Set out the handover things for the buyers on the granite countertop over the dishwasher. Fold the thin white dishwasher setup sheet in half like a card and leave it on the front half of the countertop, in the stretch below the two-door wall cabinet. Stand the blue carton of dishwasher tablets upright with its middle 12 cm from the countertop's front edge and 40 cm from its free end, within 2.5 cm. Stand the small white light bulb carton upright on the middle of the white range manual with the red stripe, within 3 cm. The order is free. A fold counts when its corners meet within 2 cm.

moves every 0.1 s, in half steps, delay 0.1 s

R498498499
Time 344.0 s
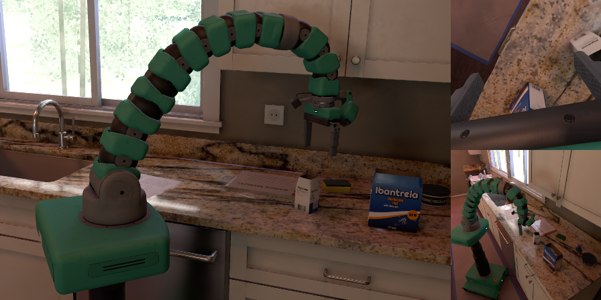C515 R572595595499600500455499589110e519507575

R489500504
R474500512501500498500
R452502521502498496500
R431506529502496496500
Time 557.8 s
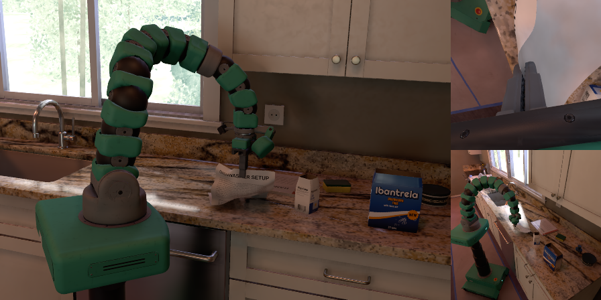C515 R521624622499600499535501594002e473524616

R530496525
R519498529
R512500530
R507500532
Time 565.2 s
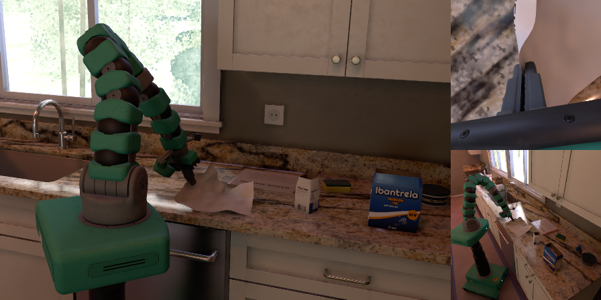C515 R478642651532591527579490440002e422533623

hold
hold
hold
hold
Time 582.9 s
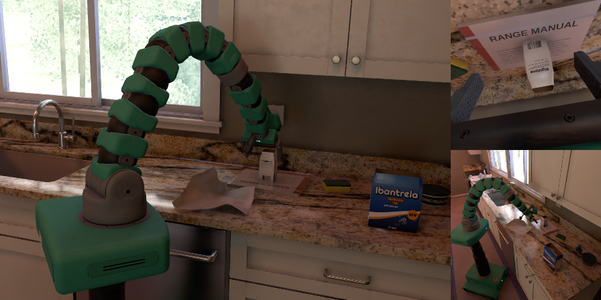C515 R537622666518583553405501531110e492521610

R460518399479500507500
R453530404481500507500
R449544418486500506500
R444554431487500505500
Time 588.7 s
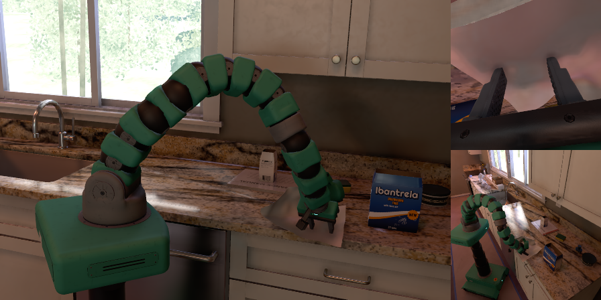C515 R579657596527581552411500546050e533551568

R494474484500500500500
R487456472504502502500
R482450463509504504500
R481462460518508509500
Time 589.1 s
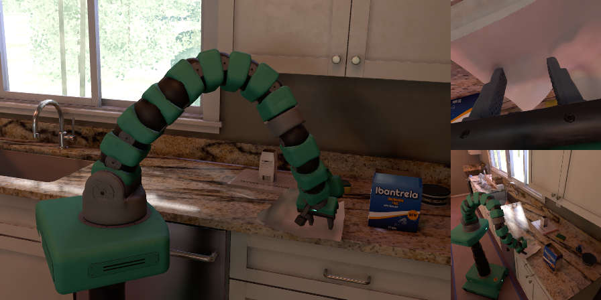C515 R577650591527579554412498548050e530545564

R481480457525510512500
R481490456529510514500
R481490457529512514500
R481490456529512514500
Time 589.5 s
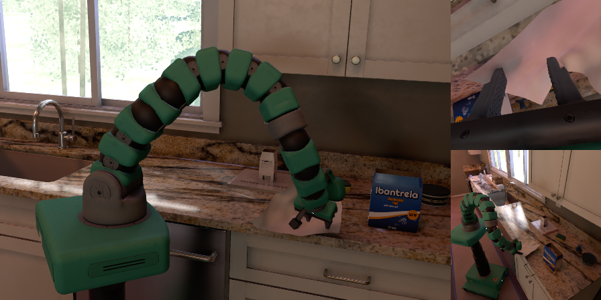C515 R573647582526570567418480553050e532546547

R482490458529512514500
R483492456529512514500
R481492460530510512500
R484492464526510510500
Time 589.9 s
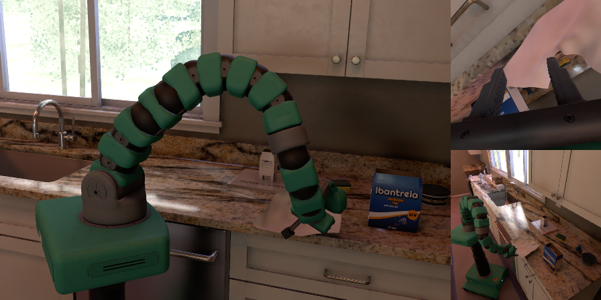C515 R569645574527557578425461554050e533551529

R487492467522508510500
R489492477516506508500e498520462
R493496483512506508500e499514475
R496498494512512521500
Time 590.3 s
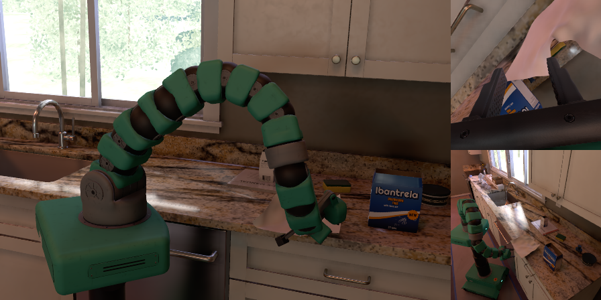C515 R567645569528548583431450552050e532555520

R499498497516522541500
R500498500519532558500
R500496500523538569500
R498498499525542577500
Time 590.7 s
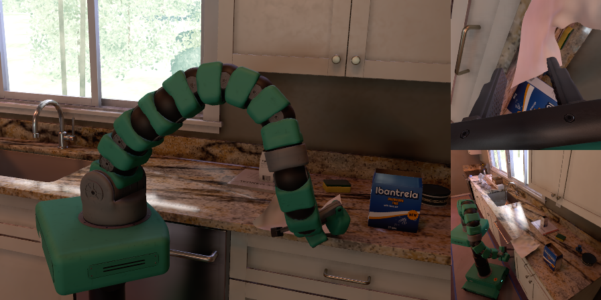C515 R567644568528547584469422554050e532555517

R498498499526546584500e503498499
R498498499527548586500
R498498499526548585500
R501498498527546586500
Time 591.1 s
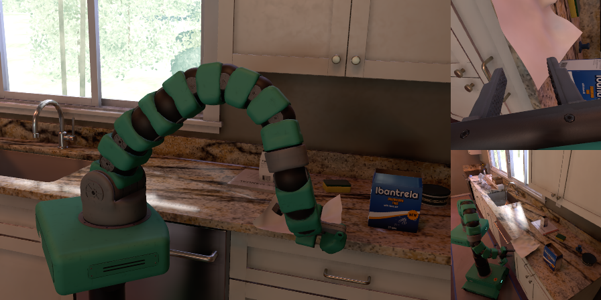C515 R566644568528547584540415535050e532555516

R500498500527546586500
R498498499526546585500e504498502
R497498501526548585500
R500498500528548585500
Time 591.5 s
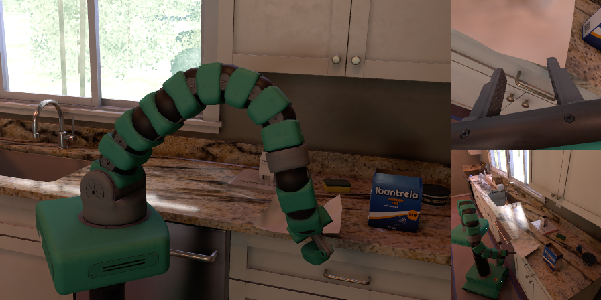C515 R566644568527548584590456496050e532555515

R500498500527548586500
R500496500527546586500e502498501
R498496499528546585500
R499498497526544579500
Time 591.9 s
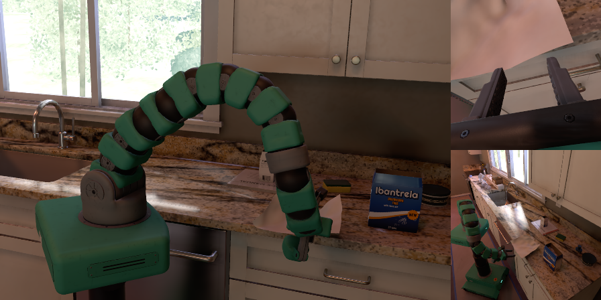C515 R567644568527547584589522459050e532555515

R500498500524542574500
R500498500520536565500
R498498499517528553500
R497500501513516533500e504508500
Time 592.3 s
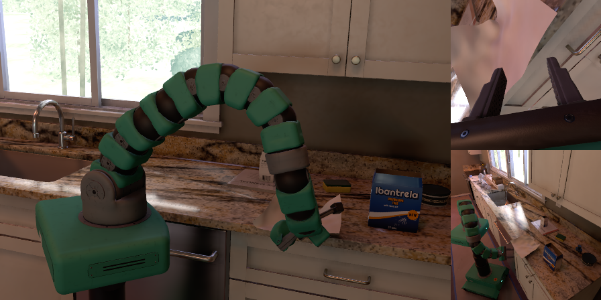C515 R567644568527547584554565446050e532555514

R496504503512508517500
R492508503514506513500
R489512504515506516500
R488514506518506518500
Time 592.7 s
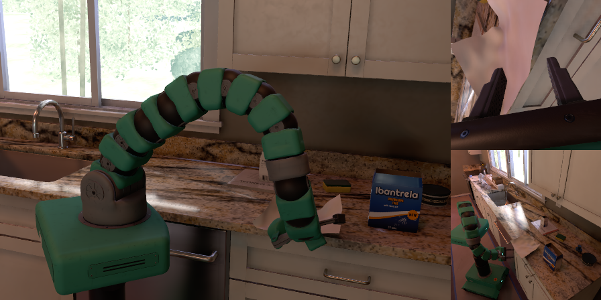C515 R565647569526542587541576451050e533560511

R488514506521508521500
R488516503523510522500
R487516505523510522500
R488516506523510522500
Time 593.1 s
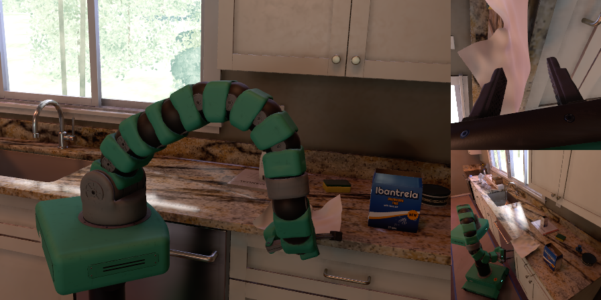C515 R563650571527531591525589462050e534570506

R488516506523508522500
R487518505523508522500
R489516504523508522500
R491514505521508521500
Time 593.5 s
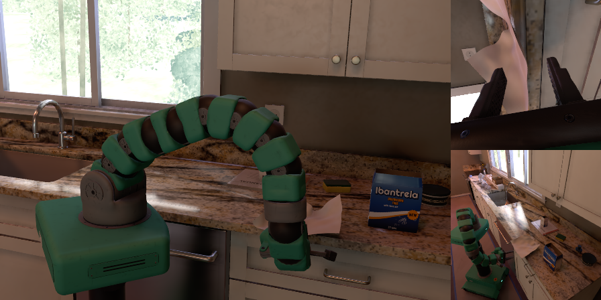C515 R561654572528520594507597477050e535582501

R492512503516508517500
R492508503512506512500
R495504502507504508500
R497502501
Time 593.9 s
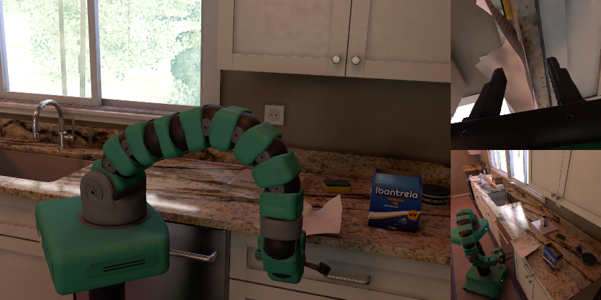C515 R559657573531514594496599486050e535588500

R500500500502500501500
hold
hold
R501496516504502497490
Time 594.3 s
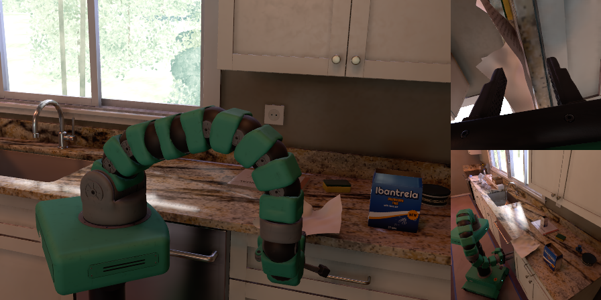C515 R559657573531513594495599487050e535589499

R505494536509504495500
R512494554511504496500
R514494562512504497500e521528557
R512496554511502496500e521524552
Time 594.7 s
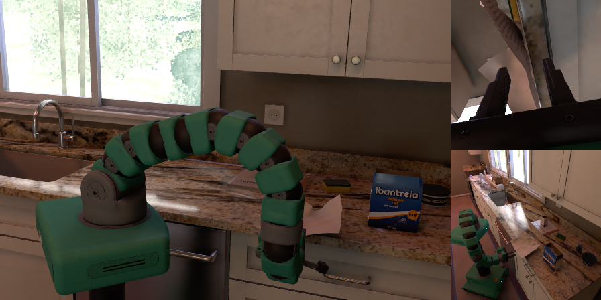C515 R562656583534506594498600495040e538594507

R509500537505502498500
R507498519
hold
hold
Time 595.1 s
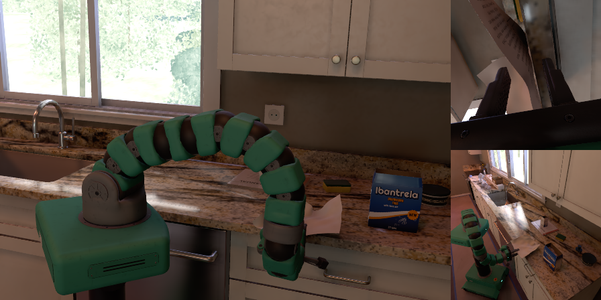C515 R563657588535503594499600497040e539596512

hold
R500498500500500500460
hold
hold
hold
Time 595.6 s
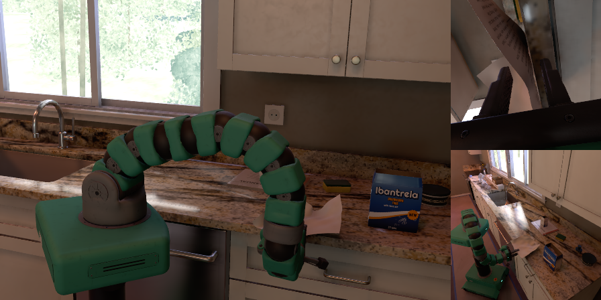C515 R563657588535503594499600497004e539596512

hold
hold
hold
hold
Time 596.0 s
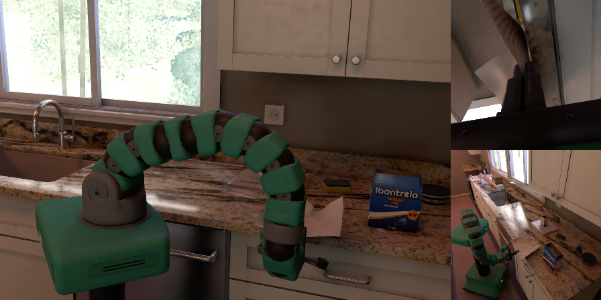C515 R563657588535503594499600497002e539596512

R498496499501500498500
R499494502499500493500
R499490502497500488500
R499488502494500484500
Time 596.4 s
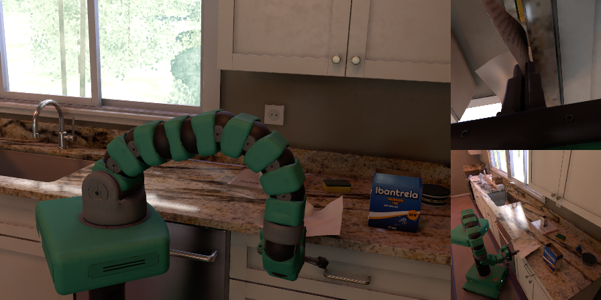C515 R563656589535503594504600496002e539595512

R499486502493498481500
R501486507494498480500
R500488509495500478500
R501492512493500477500
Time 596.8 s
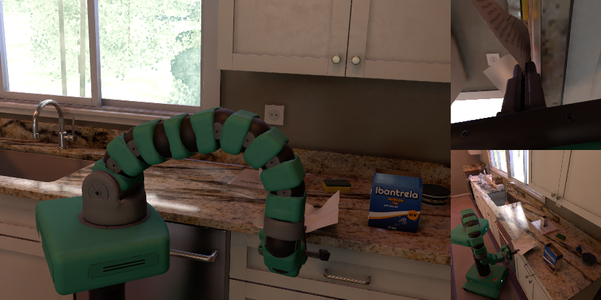C515 R564653590534502594519598491002e539594513

R501492512493500479500
R502494514493500479500
R502494514493500479500
R502494514493500479500
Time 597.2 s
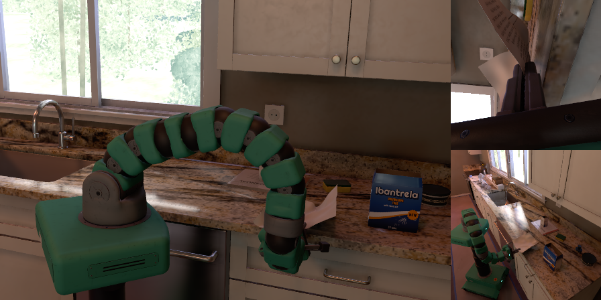C515 R564653593534502594534593486002e540593516

R500494513493500477500
R499494511493500477500
R499494511493500479500
R497494510493500479500
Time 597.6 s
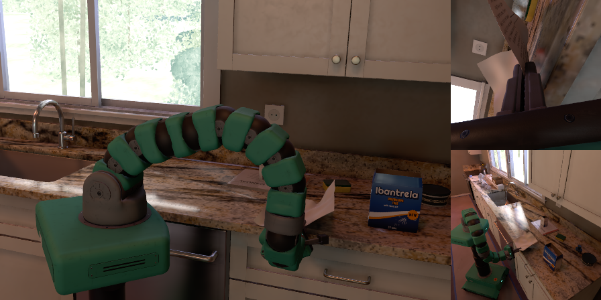C515 R565652596535501594549585481002e540592518

R498496508493498479500
R499496506493498479500
R498496508493500479500
R497496510493500479500
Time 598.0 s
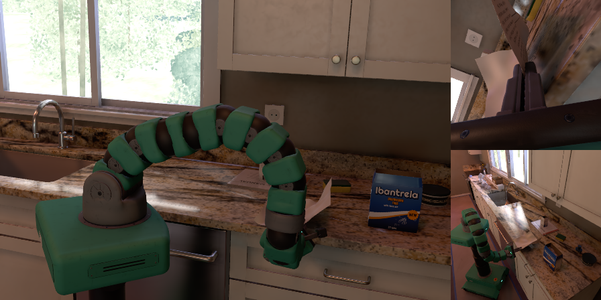C515 R564651597534501594561576477002e541592519

R498496508493500479500
R497494505493500479500
R496494505493500479500
R496496503493500479500
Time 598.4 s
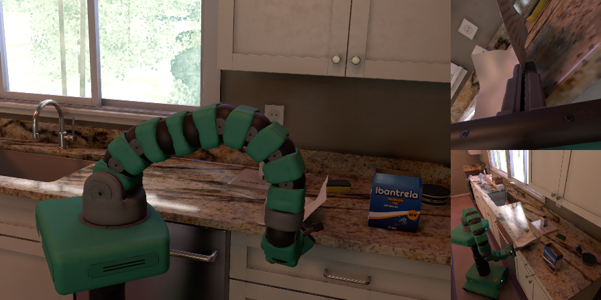C515 R564651599534501594573562473002e541592521

R495496502493500479500
R495494502493500479500
R495494502493500479500
R496496500493500479500
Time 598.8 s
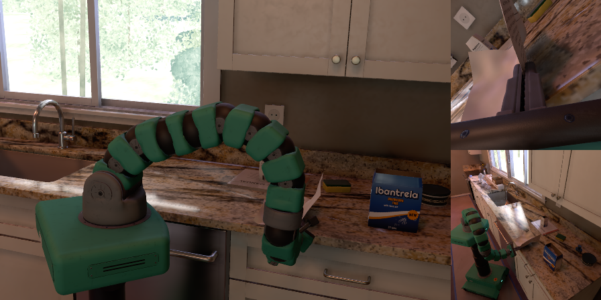C515 R563650600534501594581550470002e541591521

R496496500493500479500
R496494500491500478500
R493494501493500479500
R493496501495498482500
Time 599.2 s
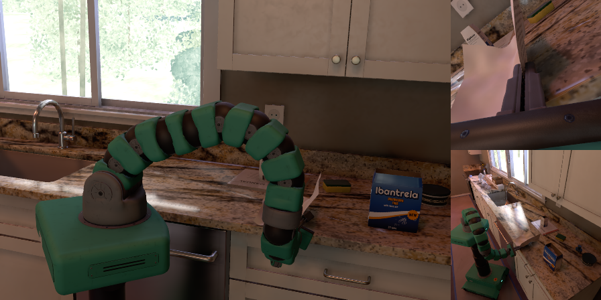C515 R562650600534502594589532467002e540591521

R497496501495498487500
Re503492535
hold
R496498500
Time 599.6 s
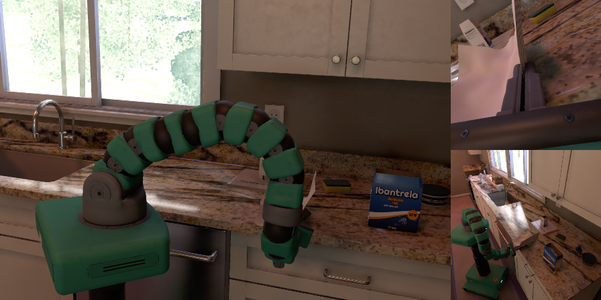C515 R562650600533502594591526467002e541589525

R498498499
hold
hold
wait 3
R497498501497500492500
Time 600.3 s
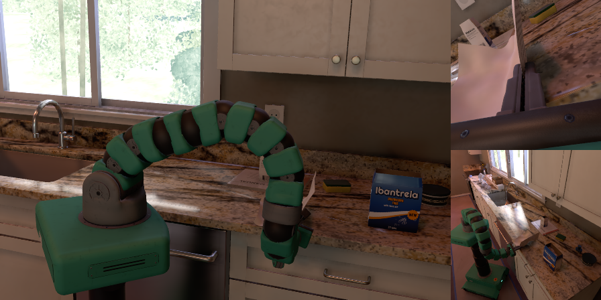C515 R562650600534502594591527467002e541590525

R496496500495500487500
R495496502494500484500
R495496502493500481500
R493498501493500479500
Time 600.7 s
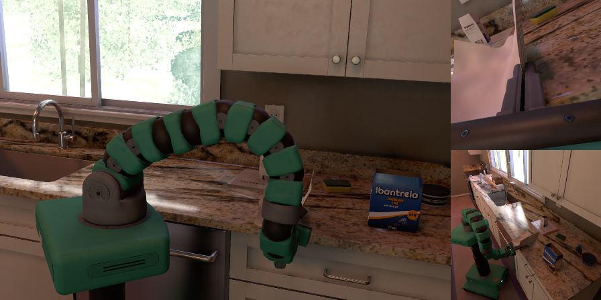C515 R561650600534502594593514466002e540589526

R493496501493500479500
R493496501493500479500
R495498502493500479500
R496498500493500479500
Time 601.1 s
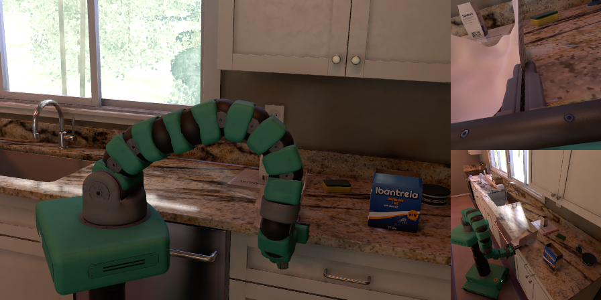C515 R560650600534502594594499466002e540589527

R495498502493500479500
R493498501493500479500
R492498503493500479500
R493498501493500479500
